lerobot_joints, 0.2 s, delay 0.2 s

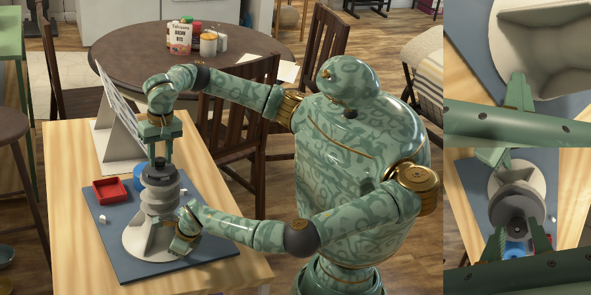R joints 120 44 -89 90 -124 129 94, 543 -254 287, 0 0 -100, 100 -6 0, 37. L joints 89 -5 -94 59 111 -66 32, 540 -154 38, 0 -45 -90, -74 -61 30, 0. Torso joints 233. Base. Camera 1144 952 1126, -48 -72 -51, -85 53 5
{"right_j1.pos": 120.2, "right_j2.pos": 44.3, "right_j3.pos": -89.1, "right_j4.pos": 89.7, "right_j5.pos": -124.1, "right_j6.pos": 129.3, "right_j7.pos": 94.1, "right_grip.pos": 33, "left_j1.pos": 89.2, "left_j2.pos": -5.2, "left_j3.pos": -94.5, "left_j4.pos": 59.2, "left_j5.pos": 110.7, "left_j6.pos": -66.4, "left_j7.pos": 31.8, "left_grip.pos": 0, "t1.pos": 232.7, "forward.pos": 0.0, "left.pos": 0.0, "turn_left.pos": 0.0}

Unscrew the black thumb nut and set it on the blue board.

{"right_j1.pos": 120.4, "right_j2.pos": 44.2, "right_j3.pos": -89.4, "right_j4.pos": 89.5, "right_j5.pos": -123.8, "right_j6.pos": 129.1, "right_j7.pos": 91.8, "right_grip.pos": 22, "left_j1.pos": 88.7, "left_j2.pos": -5.6, "left_j3.pos": -94.6, "left_j4.pos": 58.4, "left_j5.pos": 110.5, "left_j6.pos": -66.3, "left_j7.pos": 31.3, "left_grip.pos": 0, "t1.pos": 232.4, "forward.pos": 0.2, "left.pos": 0.0, "turn_left.pos": 0.0}
